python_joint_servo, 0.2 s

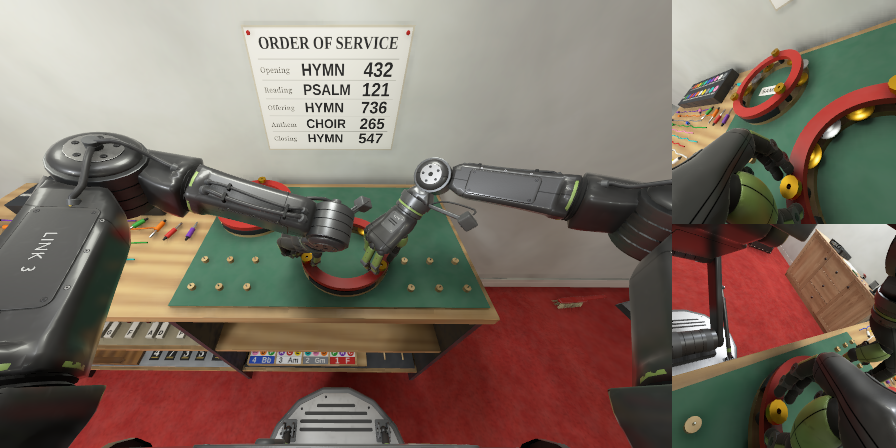R joints 95 41 -104 97 130 -67 -80, 408 -110 73, 2 2 -100, -55 84 1, 34, tips 15 22 124, 24 71 126, 7 71 125, -10 40 66, -22 39 59. L joints 100 16 -107 114 69 -102 141, 426 70 75, 0 0 -100, -72 -69 0, 33, tips 15 -23 124, 23 -70 126, 6 -71 125, -10 -40 66, -21 -39 59. Torso joints 349. Base. Head 0 46. Camera 103 -1 519, 70 0 -72, 0 -100 0
right.servo_j([1.662, 0.724, -1.818, 1.690, 2.265, -1.172, -1.399])
right.gripper.move(0.034)
right.move_thumb(0.015, 0.022, 0.124)
right.move_index(0.024, 0.071, 0.126)
right.move_middle(0.007, 0.071, 0.125)
right.move_ring(-0.010, 0.040, 0.066)
right.move_little(-0.022, 0.039, 0.059)
left.servo_j([1.743, 0.284, -1.870, 1.989, 1.212, -1.781, 2.458])
left.gripper.move(0.033)
left.move_thumb(0.015, -0.023, 0.124)
left.move_index(0.023, -0.070, 0.126)
left.move_middle(0.006, -0.071, 0.125)
left.move_ring(-0.010, -0.040, 0.066)
left.move_little(-0.021, -0.039, 0.059)
torso.move(0.349)
base.move(0.000, 0.000, 0.000)
head.move(0.001, 0.799)

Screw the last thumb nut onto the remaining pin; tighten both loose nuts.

right.servo_j([1.665, 0.725, -1.824, 1.696, 2.260, -1.163, -1.376])
right.gripper.move(0.011)
right.move_thumb(0.015, 0.035, 0.124)
right.move_index(0.024, 0.061, 0.126)
right.move_middle(0.007, 0.059, 0.125)
right.move_little(-0.021, 0.039, 0.060)
left.servo_j([1.741, 0.286, -1.871, 1.986, 1.208, -1.771, 2.436])
left.gripper.move(0.011)
left.move_thumb(0.015, -0.034, 0.124)
left.move_index(0.023, -0.059, 0.125)
left.move_middle(0.006, -0.059, 0.125)
left.move_ring(-0.010, -0.040, 0.065)
left.move_little(-0.021, -0.039, 0.058)
